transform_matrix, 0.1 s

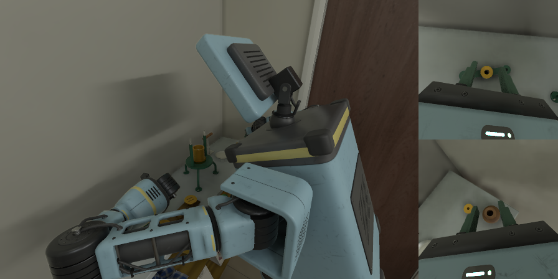R 498 -593 76, 56 -43 -71, -62 -79 -1, 44. L 520 222 66, 65 -4 -76, -7 -100 -1, 48. Base. Camera -58 530 636, 58 -70 -43, -78 -63 -3
right matrix: 0.557 -0.617 0.556 0.498 -0.445 -0.787 -0.428 -0.593 0.701 -0.008 -0.713 0.076; gripper: 0.044
left matrix: 0.757 -0.073 0.649 0.520 -0.060 -0.997 -0.043 0.222 0.650 -0.006 -0.760 0.066; gripper: 0.048
base: 0.000 0.000 0.000

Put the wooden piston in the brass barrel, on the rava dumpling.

right matrix: 0.558 -0.617 0.555 0.498 -0.444 -0.787 -0.428 -0.592 0.701 -0.008 -0.713 0.060
